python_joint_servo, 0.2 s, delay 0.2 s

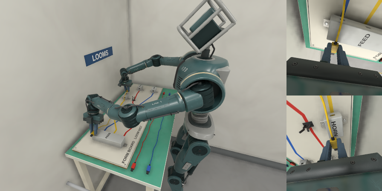R joints 83 29 -105 55 -97 79 -59, 591 -307 90, -1 -25 -97, 100 -3 0, 17. L joints 71 22 -77 52 59 -90 118, 603 254 91, 2 26 -96, -100 4 -1, 17. Torso joints 497. Base. Camera 166 747 694, 21 -84 -51, -97 -25 1
right.servo_j([1.454, 0.504, -1.834, 0.962, -1.700, 1.380, -1.024])
right.gripper.move(0.017)
left.servo_j([1.241, 0.387, -1.348, 0.914, 1.030, -1.576, 2.053])
left.gripper.move(0.017)
torso.move(0.497)
base.move(0.000, 0.000, 0.000)

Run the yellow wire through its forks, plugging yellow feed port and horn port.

right.servo_j([1.426, 0.314, -1.820, 0.812, -1.689, 1.406, -0.972])
right.gripper.move(0.000)
left.servo_j([1.196, 0.383, -1.376, 1.168, 1.022, -1.651, 2.283])
left.gripper.move(0.000)
